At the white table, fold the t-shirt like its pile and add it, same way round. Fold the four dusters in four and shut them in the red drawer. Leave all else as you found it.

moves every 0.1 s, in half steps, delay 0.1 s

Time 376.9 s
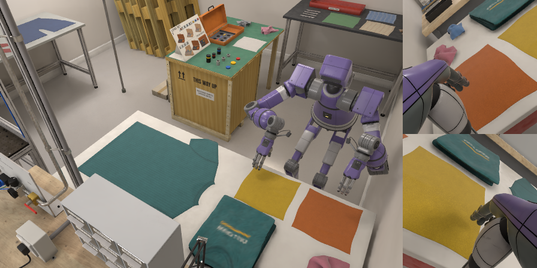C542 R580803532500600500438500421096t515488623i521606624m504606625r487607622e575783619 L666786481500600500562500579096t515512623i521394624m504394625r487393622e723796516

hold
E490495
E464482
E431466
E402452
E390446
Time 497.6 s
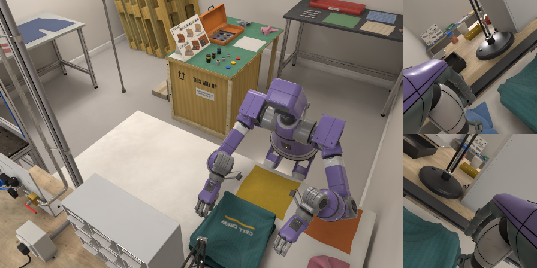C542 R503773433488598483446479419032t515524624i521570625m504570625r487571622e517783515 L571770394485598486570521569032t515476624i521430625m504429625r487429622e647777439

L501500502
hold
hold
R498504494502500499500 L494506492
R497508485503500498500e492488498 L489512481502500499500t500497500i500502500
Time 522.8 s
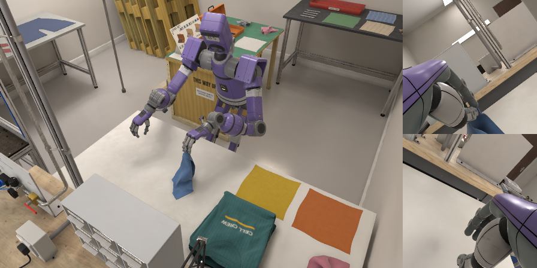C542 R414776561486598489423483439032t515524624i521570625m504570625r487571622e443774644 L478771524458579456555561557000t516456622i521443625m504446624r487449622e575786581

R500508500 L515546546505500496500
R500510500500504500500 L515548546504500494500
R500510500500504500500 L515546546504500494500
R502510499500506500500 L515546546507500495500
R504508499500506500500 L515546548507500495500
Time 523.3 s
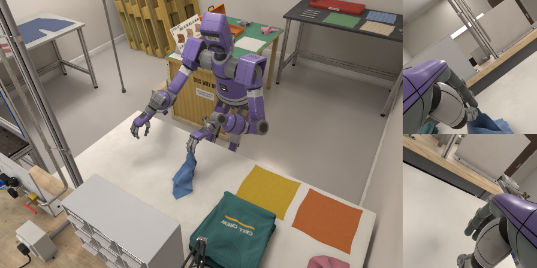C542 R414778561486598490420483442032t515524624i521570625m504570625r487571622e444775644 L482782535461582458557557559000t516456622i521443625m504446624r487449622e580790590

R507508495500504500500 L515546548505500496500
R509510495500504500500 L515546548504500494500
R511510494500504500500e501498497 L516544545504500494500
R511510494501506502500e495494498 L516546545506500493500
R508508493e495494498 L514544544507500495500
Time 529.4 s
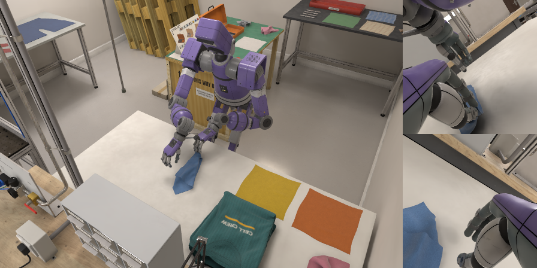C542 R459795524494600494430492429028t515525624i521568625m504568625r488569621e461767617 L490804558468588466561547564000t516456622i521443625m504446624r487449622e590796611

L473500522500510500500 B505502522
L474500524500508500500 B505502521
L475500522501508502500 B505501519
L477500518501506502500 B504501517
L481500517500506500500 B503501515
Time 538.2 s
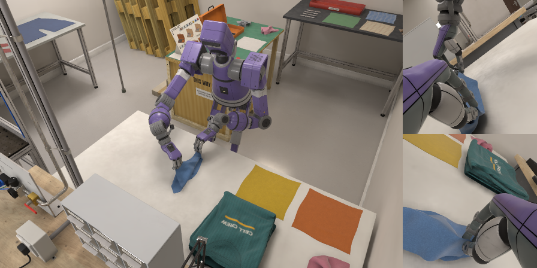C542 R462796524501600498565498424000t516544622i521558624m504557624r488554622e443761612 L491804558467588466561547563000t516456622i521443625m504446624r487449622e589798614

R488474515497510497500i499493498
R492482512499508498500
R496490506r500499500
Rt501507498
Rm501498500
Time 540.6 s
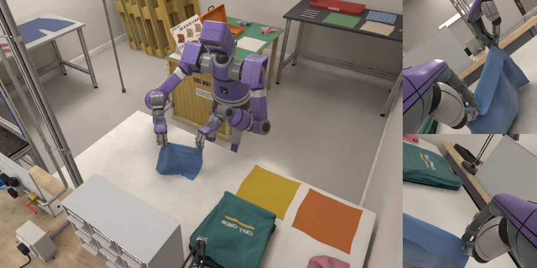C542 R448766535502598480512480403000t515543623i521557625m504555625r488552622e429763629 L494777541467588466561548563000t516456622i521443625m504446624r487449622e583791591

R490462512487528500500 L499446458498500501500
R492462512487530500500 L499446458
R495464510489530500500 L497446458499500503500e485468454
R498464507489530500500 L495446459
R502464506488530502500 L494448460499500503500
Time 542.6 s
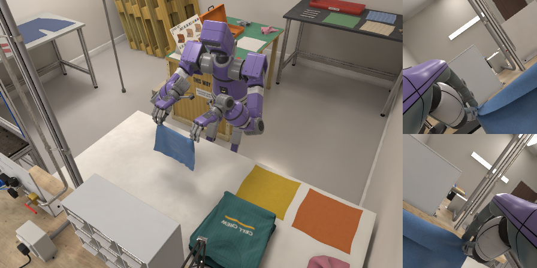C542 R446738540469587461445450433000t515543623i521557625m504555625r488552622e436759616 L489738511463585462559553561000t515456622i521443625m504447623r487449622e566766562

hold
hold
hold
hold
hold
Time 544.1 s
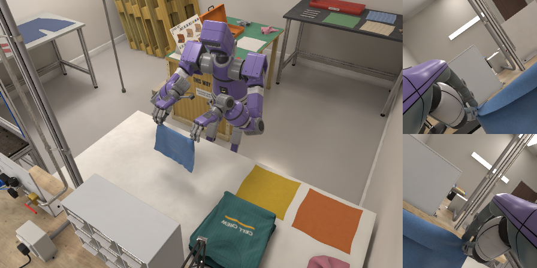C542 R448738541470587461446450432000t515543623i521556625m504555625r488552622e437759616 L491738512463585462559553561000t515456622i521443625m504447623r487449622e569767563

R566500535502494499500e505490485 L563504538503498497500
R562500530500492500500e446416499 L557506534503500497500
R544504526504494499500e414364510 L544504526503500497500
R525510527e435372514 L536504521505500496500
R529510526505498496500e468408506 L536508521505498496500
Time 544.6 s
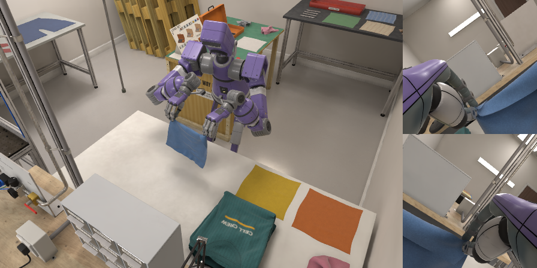C542 R462738548471587460450451429000t515543623i521556625m504555625r488551621e429745615 L504739520465586463559551563000t515456622i521443625m504447623r487449622e578770565

R543510529505494496500e488424496 L546512526503498497500
R549516533505492496500e495432493 L552516530505498496500
R544520533505492496500e502448493 L547520529505498496500
R536522527505492496500e504466494 L539522526505498496500
R530524523505490496500e503480497 L532526522504498494500
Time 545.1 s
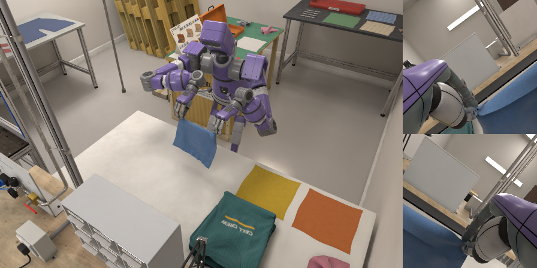C542 R473743556476589462452455425000t515543623i521557625m504555625r488551621e425725615 L516742527469589466560546565000t515456622i521443625m504447623r487449622e587773569

R523528517505490496500e500486500 L524530519506500493500
R514542514507494497500e497484503 L514542514508500493500
R507554508509498497500e497484503 L505554509508500493500
R499560498509500495500e496500506 L499560498508500493500
R491558488509500495500 L493558486508500493500
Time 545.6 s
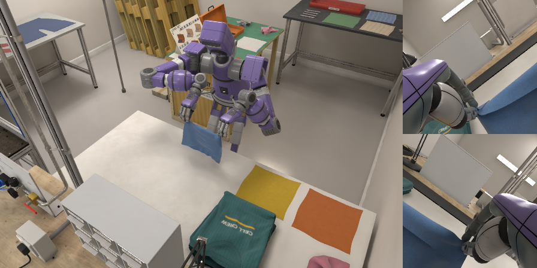C542 R479753561481592465456460420000t515543623i521557625m504555625r488551621e426720615 L522753532474592471562539568000t515456622i521443625m504447623r487449622e593777575

R479554472509500495500 L480554469506500493500
R469548456509500495500 L469550456507500495500
R467546451509500495500 L467544452507500495500
R470544454507500495500 L470544454506500493500
R471544455507500495500 L471546457506498493500
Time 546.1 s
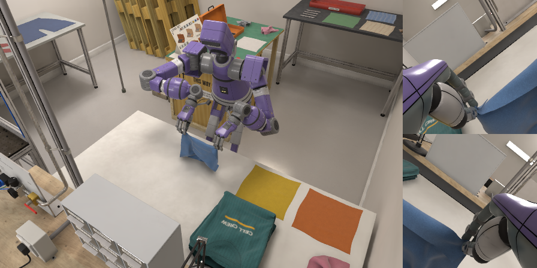C542 R473767553485595473454469417000t515543623i521557625m504555625r488551621e423726618 L516767524479595477564531571000t515456622i521443625m504447623r487449622e591780577

R471546457507500495500 L471546457506498493500
R471546457509498495500 L471546457506500493500
R471546455509498495500 L471546457506500493500
R471544455507500495500 L471546457507500495500
R471546455507500495500 L473546455507500495500
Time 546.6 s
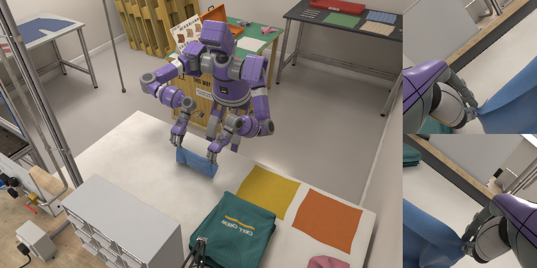C542 R466780541490598481453478414000t515543623i521556625m504555625r488551621e423732619 L509780512486598484565522573000t515456622i521443625m504447623r487449622e583779574

R471544455507500495500 L471544455506500493500
R471542455507500495500 L471542455506500493500
R471542455507500495500e513508484 L471542457506500493500
R473542455507500497500 L473542457506500493500
R470540454507500497500 L471542455505500496500
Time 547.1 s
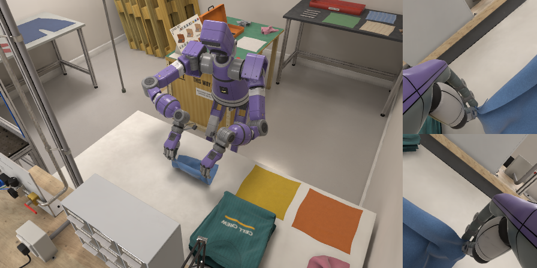C542 R458792530494599488452487413000t515543623i521556625m504555625r488551621e426736616 L501792501492599491567512574000t515455622i521443625m504447623r487449622e573775569

R470540454507500495500 L470540454505498496500
R470540454507500495500 L470540454506498493500
R469538452507500495500 L469538452504500494500
R470534454507500495500 L470534454505500496500
R473530457505500496500 L471530457505500496500
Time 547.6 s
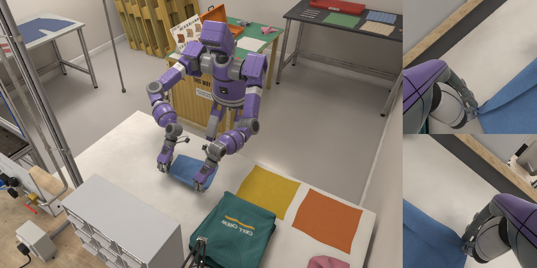C542 R449805517498600497451497413000t515543623i521556625m504555625r488551621e435741608 L492805487498600498567503574000t515455622i521443625m504447623r487449622e555763562

R479524465504500499500 L479522465
R485516476 L485516476501500497500
R493508488500500500500
R496502495
hold
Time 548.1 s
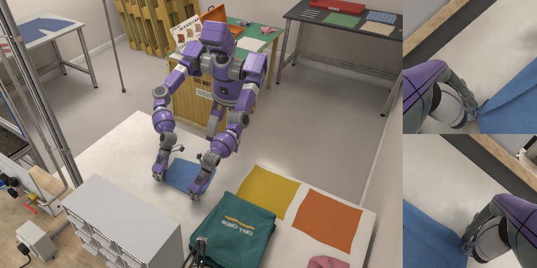C542 R445810510500600500451500413000t515543623i521556625m504555625r488551621e441743604 L488809481500600501567499574000t515455622i521443625m504447623r487449622e545752560

L499500498
hold
hold
hold
R499498498 L501500497
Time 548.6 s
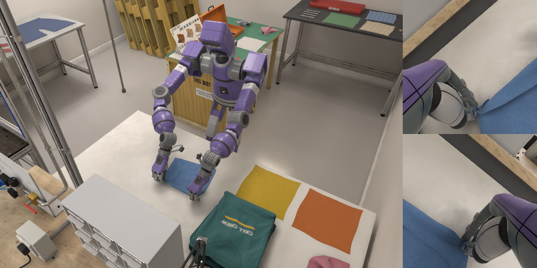C542 R445809510500600500451500413000t515543623i521556625m504555625r488551621e441743604 L488809481500600500567500574000t515455622i521443625m504447623r487449622e545752560

R498498494t501507498i499494498m500498499r500501500 Lt502496499i500506498m500500501r500499500
R497500493t500499500i500499499m500502500r500505500 L500498496t501504501i500501499m500496501r500495500
R496500495t500493501i500502500m500504500r500507500 Lt500509502i500498500m500494502r500492500
R496500495t500487501i500506500m500508500r500511500 L500498496t500514502i500494500m500491501r501492499
R496500495t500491502i500504501m500503501r500505500 L500500496t500508502i500496501m500497501r500496500
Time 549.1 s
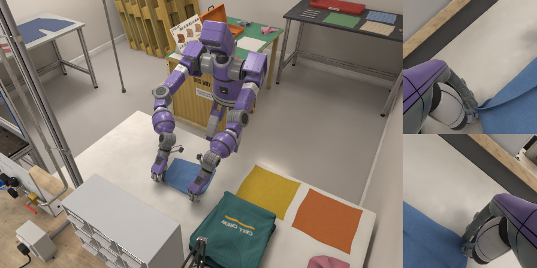C542 R444809509500600500451500413004t515539623i521558625m504558625r488557621e443743603 L488809480500600500567500574004t515461623i521442625m504442625r487443622e544750559

R497500493t500491501i500507500m500506500r500507500 Lt500509500i500493500m500494500r500493500
R495500493t500497500i500503500m500502500r500503500 L499498498t500502500i500498500m500498500r500496500
R498498494t500494500i500507500m500507500r500507500 L501500497t500507500i500493500m500493500r500492500
R496498495t500495500 L500498496m500494500
R494494489498500501500 L500492496498500501500
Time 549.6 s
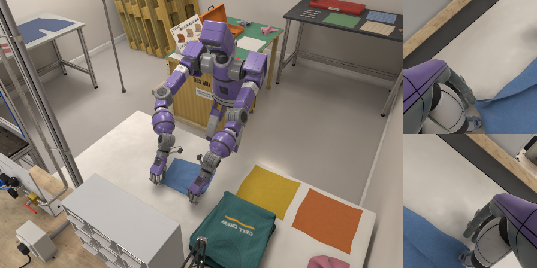C542 R443809507500600500451500413024t515528624i521567625m504566625r488567621e444743602 L488809480500600500567500574023t515472624i521434625m504434625r487433621e542747559

R491490486496500501500 L502486495495500504500
R489482483493500505500 L507482495493500505500
R489476481491500505500e500484496 L506472498494500507500
R491468488493504505500 L503464501496500506500
R495464498494508502500 L503464503497500503500
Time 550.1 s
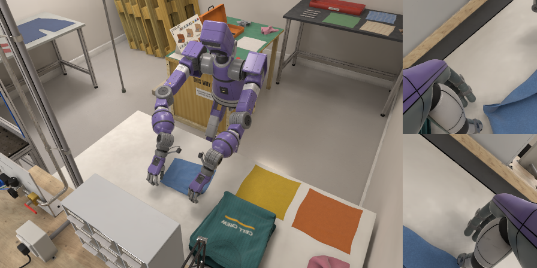C542 R440805503497600495451494413029t515525624i521569626m504569625r488569621e446741600 L489804478496600496567506574029t515475625i521431626m504431625r487431622e547753559

R498460505496508501500 L504464505496500501500
R496462508498508501500 L507468506
R498468507500508500500 L505474507499500503500
R500478506501506502500 L504482505
R500488504 L501492504
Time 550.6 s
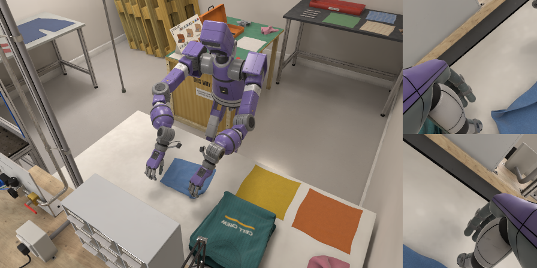C542 R440795504496600493445492417029t515525624i521569626m504569625r488569621e442736602 L490795480494600493567509574029t515475625i521431626m504431625r487431622e553757559

R501496502500500500500
hold
hold
R506502511500498500500 L505500513502496499500
R513502523502496499500 L510500528502494499500
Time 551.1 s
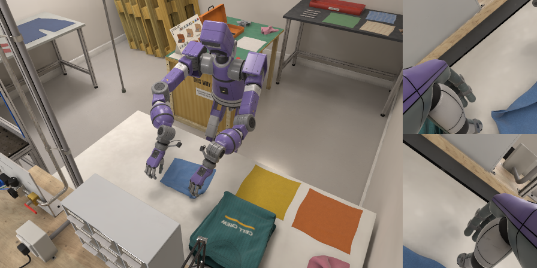C542 R440794505495600493445491417029t515525624i521569626m504569625r488569621e440736603 L490794481494600494566508575029t515475625i521431626m504431625r487431622e554759560

R518502538504494499500 L519502544501490497500
R524500549504492499500e461492532 L523502557503486497500
R528502558504490499500e458492535 L525504567506484498500
R529504560505490496500e462496535 L526506569506482498500
R529510562505490496500e466500534 L528508571505482496500
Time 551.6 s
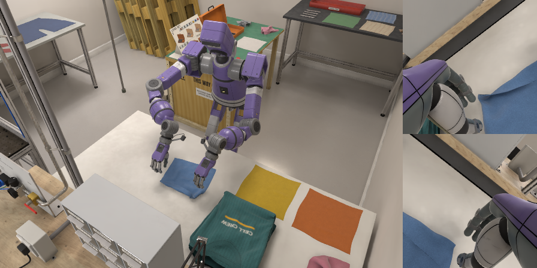C542 R447795519497600495451494413029t515525624i521569626m504569625r488569621e430735611 L497795496497600496556505583029t515475625i521431626m504431625r487431622e564772567

R528508558505490496500 L527508567505482496500
R527510556506490498500 L524512564506482498500
R527510556506488498500 L525512561506482498500
R525514557506490498500 L525514561505484496500
R525518557505492496500e480502527 L525518561505486496500
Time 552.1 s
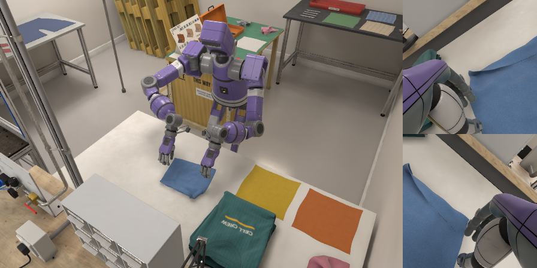C542 R454797533499600498459498409029t515525624i521569626m504569625r488569621e424735618 L503797512499600498543502590029t515475625i521431626m504431625r487431622e569780574

R524530559 L525532561e532528535
R523542557 L523544557
R517552541 L515552539
R507554519 L507554519
R502548506 L502546506
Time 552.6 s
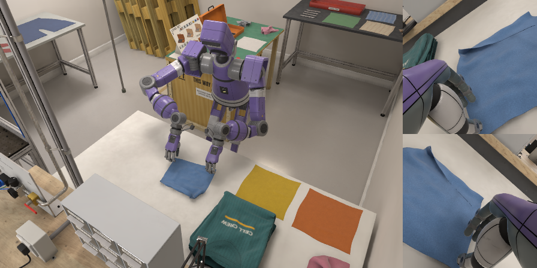C542 R459807546500600500461500408029t515525624i521569626m504569625r488569621e420740625 L509808526500600500538500592029t515475625i521431626m504431625r487431622e577787584

R501534502 L503532501
R500518500 L500518500
R501512502
hold
Lt501500500
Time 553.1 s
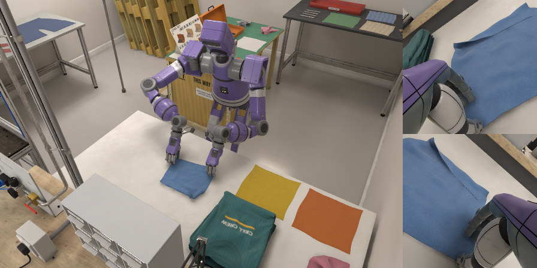C542 R459812546500600500461500408029t515525624i521569625m504569625r488569621e421743625 L509812526500600500538501592029t514475624i521431625m504431625r487431622e578789586

Rt500502500i500498500m500499500r500498500 Lt501498500i500502500m500502500r500502500
R500512500t501505499i500497499r500494500 Lt501494499m500501500r500505500
R499512498t501511498i500494499m500497500 L499512498t501489498i500505499m500502500r500505500
R497510497t502515497i500492498m500496499 L499512496t502485496i500507498m500502499
R497510497 Lt501488497i500507498m500503499r500502500
R499510498t501508498i500495499m500497500r500498500 L499508498i500505499
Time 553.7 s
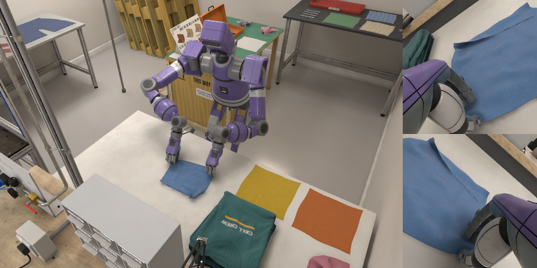C542 R459812546500600500461500408016t516534623i521564624m504565624r488564621e422743625 L508812525500600499538501592016t516466623i521435624m504434624r487436622e578789586

R500508500i500496500r500497500 Lr500501500
R500508500m500499501r500497500 L499508498t500498500i500503500m500501501r500502500
R497508499t500502500i500497500m500499501r500497500 Lt500498500
R497508499t500502500m500498501 L499506498t500497500i500502500m500501501r500502500
R497508499t500503499i500497499m500499500r500498500 L499508498i500503500m500501501r500502500
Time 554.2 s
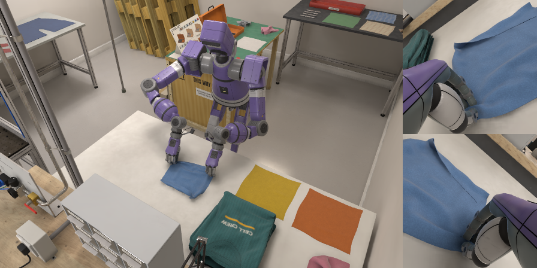C542 R459813545500600499461499408003t517542621i521558623m504560623r488560621e422744624 L508813524500600499538501592004t516458621i521441623m504437623r487438622e578789586

Rt500503499m500499500r500498500 L499508498t500497499m500502500r500502500
R499508498t500504499m500499500r500498500 L499508498t500496499i500503500r500503500
Ri500497500 L499508498
R497506499 L499508498i500503500m500501501
R497506497r500499500 L499508496t500495498m500502500r500501500
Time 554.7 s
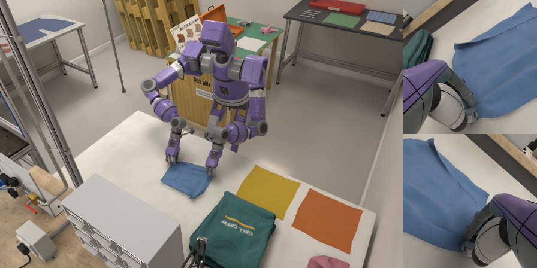C542 R459813544500600500461500408000t517542621i521556623m504558623r488557621e422744624 L508813524500600500538501592002t516458622i521443624m504440623r487442622e577788585

Ri499497499m500499500 L499508496t500494498r500501500
Rt500505498r500499500 Li499503499r500502500
R497508499r500499500 Lm500501500
hold
Rt500505499 L501508497i500503499
Lt501493498m500501500
hold
Rt500505498i500496499
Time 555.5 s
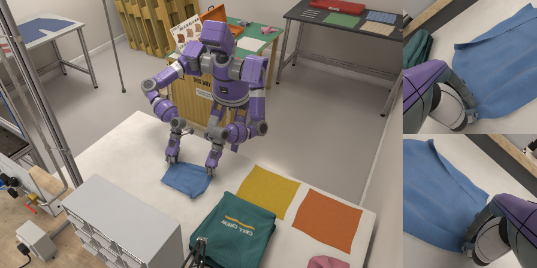C542 R459813544500600499462500408000t516542622i520556624m504556623r488555621e422744624 L508812523500600500539500592001t516458622i521444624m504442624r487444622e577788585

Rm500499500r500499500 Li500504499m500501500
R497508499
R497502499501500502500t500506498 L501502497
R497490497e497488497 L500490496500500500500t500492498r500501500
R495472493498500501500e493478498 L499472492496500501500m500502500
R495450491496500501500 L498452488494500502500i500505498
R495438491494500502500 L497438491494500502500t500492497i500506498m500503499r500501500
R496434495493500503500 L498434494494500502500
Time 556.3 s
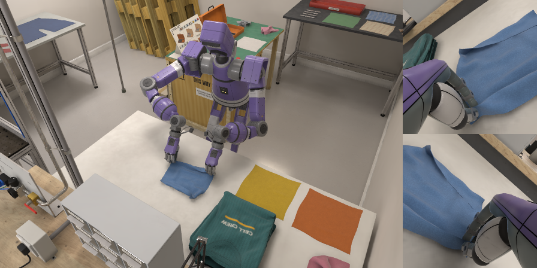C542 R458807542499600498462498408000t516542622i520556624m504556623r488554621e421740624 L507807522499600498538503592000t516457623i521443625m504442625r487445622e577787583

R497432497491500503500 L499432498493500503500i499507498r500501500
R500428500491500503500e488466509 L500428500491500503500
R501426502489500504500e491464505 L501428502489500504500
R501430502489500506500 L501430502489500504500
R501432502489500506500 L501430502489500504500t501491497
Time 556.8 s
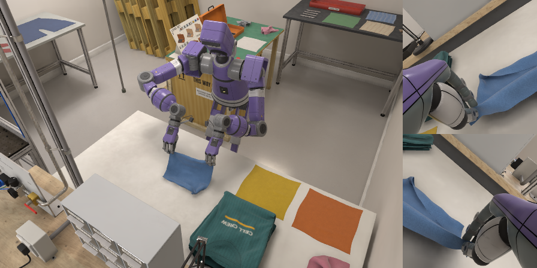C542 R457788542496599489462488408000t516542622i520556624m504556623r488554621e418732626 L507788521496599489538511592000t516457623i520443625m504442624r487446622e574784578

R501430502489500504500 L501428502487500505500e495480476
R501432504489500504500 L501432504489500504500
R502430506487500505500 L502430506487500505500r500501500
R504432511487500505500e493470511 L504434511487500505500m500503499
R509432518487500505500e493468511 L507434519487500505500
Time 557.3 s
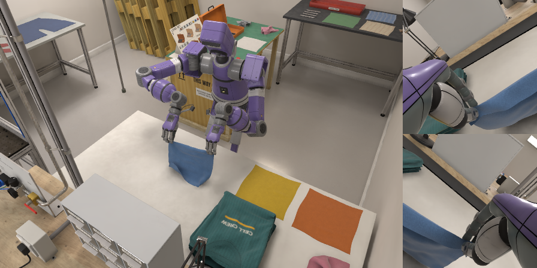C542 R457769542491597478463476410000t516542622i520556624m504556623r488554621e416726628 L507769521491597478537524590000t516457623i520443625m504442624r487446622e573779572

R510438522488500507500e493472511 L508436522488500507500
R509444524489500506500 L509442524489500504500
R508448522491500503500 L508448522491500503500
R506462517493500503500 L506462517493500503500
R503478509 L505478509
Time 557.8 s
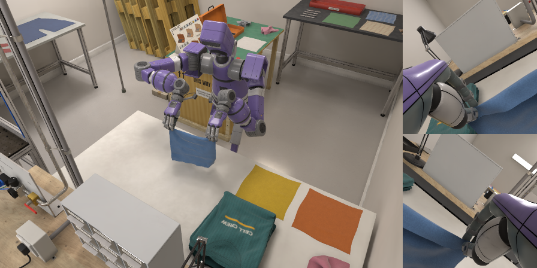C542 R459752547487594467464465414000t516542622i520556624m504556623r488554621e414719631 L509752527486593467536536586000t516457623i520443625m504443624r487447622e571775569

R501490504498500501500 L503492503
hold
hold
hold
hold
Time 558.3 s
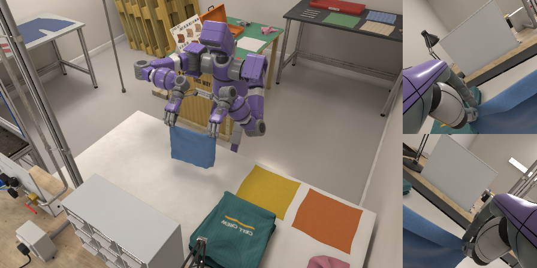C542 R460749549486593465464462414000t516542622i520556624m504556623r488554621e414718632 L510749528486593466536537586000t516457623i520443625m504443624r487447622e570774568

hold
hold
hold
hold
hold
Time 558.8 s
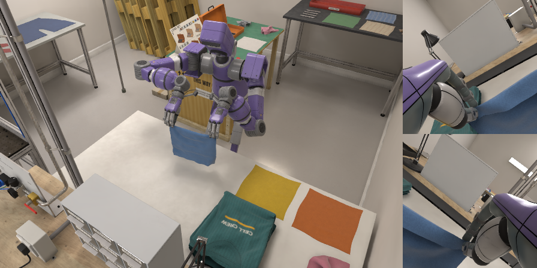C542 R460749549486593465464462414000t516542622i520556624m504556623r488554621e414718632 L510749528486593466536537586000t516457623i520443625m504443624r487447622e570774568

hold
hold
hold
hold
hold
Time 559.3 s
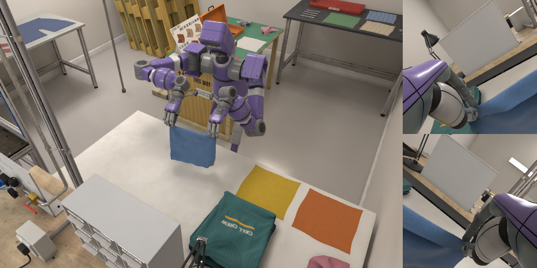C542 R460749549486593465464462414000t516542622i520556624m504556623r488554621e414718632 L510749528486593466536537586000t516457623i520443625m504443624r487447622e570774568

hold
hold
hold
hold
hold
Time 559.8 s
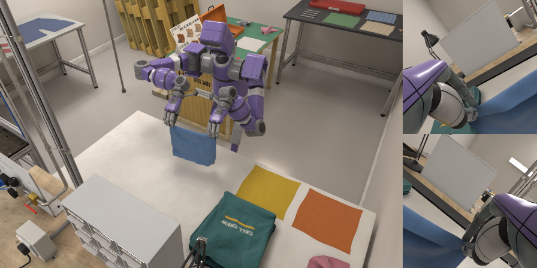C542 R460749549486593465464462414000t516542622i520556624m504556623r488554621e414718632 L510749528486593466536537586000t516457623i520443625m504443624r487447622e570774568

hold
hold
hold
hold
hold
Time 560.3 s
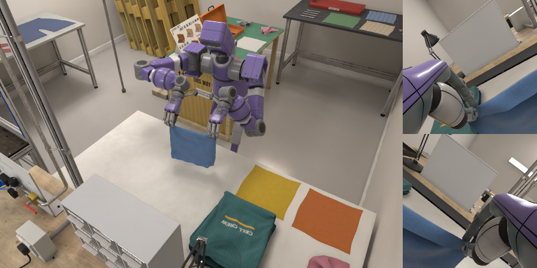C542 R460749549486593465464462414000t516542622i520556624m504556623r488554621e414718632 L510749528486593466536537586000t516457623i520443625m504443624r487447622e570774568

hold
hold
hold
hold
hold
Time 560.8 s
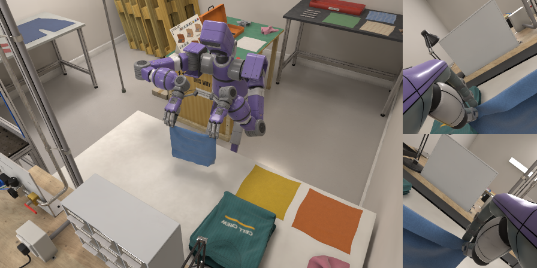C542 R460749549486593465464462414000t516542622i520556624m504556623r488554621e414718632 L510749528486593466536537586000t516457623i520443625m504443624r487447622e570774568

hold
hold
hold
hold
hold
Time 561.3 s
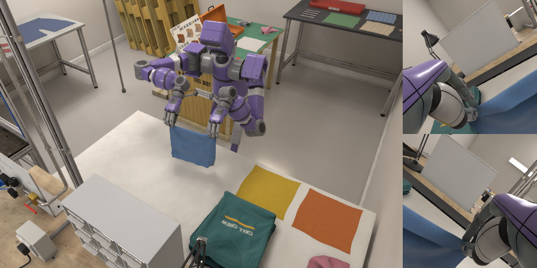C542 R460749549486593465464462414000t516542622i520556624m504556623r488554621e414718632 L510749528486593466536537586000t516457623i520443625m504443624r487447622e570774568

hold
hold
hold
hold
R498506494 L496506495
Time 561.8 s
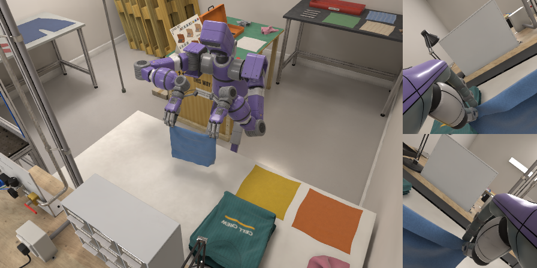C542 R460749549486593465464462414000t516542622i520556624m504556623r488554621e414718632 L510749528486593466536537586000t516457623i520443625m504443624r487447622e570774568

R494514485 L493514486
R490522474 L490522474
R487526466 L487526466
R484526461 L485526461
R482524458e508506486 L481524456
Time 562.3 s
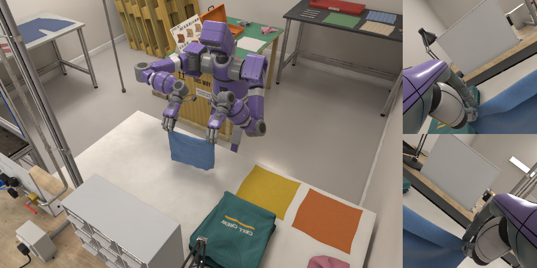C542 R457754541486593466464463414000t516542622i520556624m504556623r488554621e415721630 L507755521486593466536537586000t516457623i520443625m504443624r487447622e571775569

R480522452502500499500 L480522452500500500500
R479520450 L480520452502500499500
R483524453502500499500 L481524454
R482526458502500499500 L482526458502500499500
R483532459504500499500 L485532459502500499500
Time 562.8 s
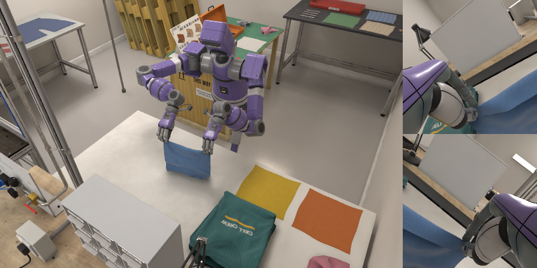C542 R452760530486594467464465414000t516542622i520556624m504556623r488554621e418723626 L502760509487594467536535586000t516457623i520443625m504443624r487447622e569774568

R483538461504500499500 L485536461504500499500
R487542464504500499500e514512480 L487542464504500499500
R487542466503500497500e513512482 L486542467504500500500
R487540464e515516482 L486542467504500499500
R485542465504500499500 L487540464504500499500
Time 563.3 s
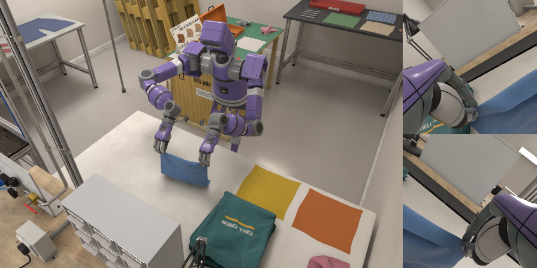C542 R448772519489595471464469412000t516543622i520556624m504556623r488554621e422728619 L498772499489595472537530588000t516457623i520443625m504443624r487447622e566774568

R485542465504500499500 L487542464504500499500
R487542464504500499500 L487542464504500499500
R488538468504500499500 L486538467502500499500
R487534471504500499500 L487534471502500499500
R490526478 L492526478502500499500
